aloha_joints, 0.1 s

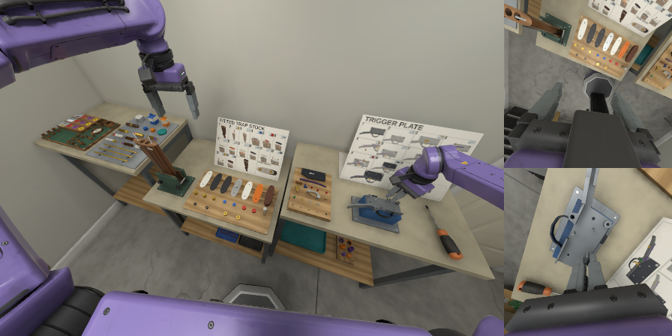R joints 124 68 36 84 81 83 -134, 505 -495 966, 0 0 -100, 89 46 0, 10. L joints 151 25 28 76 0 -106 52, 545 263 1257, 0 0 -100, 0 -100 0, 94. Torso joints 817. Base. Camera 127 7 1529, 64 6 -77, 9 -100 0
[2.643, 0.430, 0.494, 1.326, 0.001, -1.845, 0.907, 1.00, 2.165, 1.186, 0.626, 1.469, 1.418, 1.441, -2.332, 0.10, 0.817, 0.000, 0.000, 0.000]

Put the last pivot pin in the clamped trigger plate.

[2.643, 0.431, 0.494, 1.327, 0.000, -1.844, 0.907, 1.00, 2.225, 1.183, 0.623, 1.548, 1.388, 1.486, -2.337, 0.10, 0.817, 0.000, 0.000, 0.000]
